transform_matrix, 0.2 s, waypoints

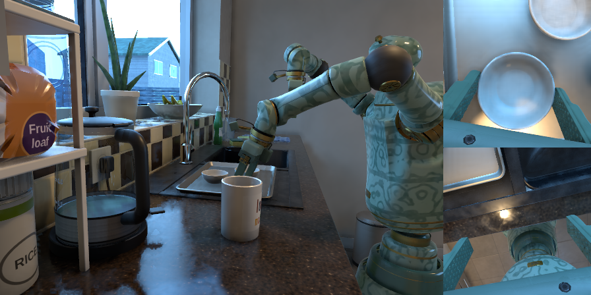R 447 3 218, 0 0 -100, 0 -100 0, 110. L 586 316 39, 36 -9 -93, -26 -97 -1, 83. Camera 475 1166 267, 20 -97 -16, -98 -21 3
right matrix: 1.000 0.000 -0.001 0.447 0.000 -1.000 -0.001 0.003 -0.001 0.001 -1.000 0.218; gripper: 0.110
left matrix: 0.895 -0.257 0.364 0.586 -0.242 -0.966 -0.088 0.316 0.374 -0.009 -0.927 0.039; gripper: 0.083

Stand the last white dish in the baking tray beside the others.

right matrix: 1.000 0.000 0.000 0.447 0.000 -1.000 0.000 0.003 0.000 0.000 -1.000 0.218
left matrix: 0.894 -0.257 0.366 0.585 -0.242 -0.966 -0.089 0.316 0.377 -0.009 -0.926 0.038; gripper: 0.073
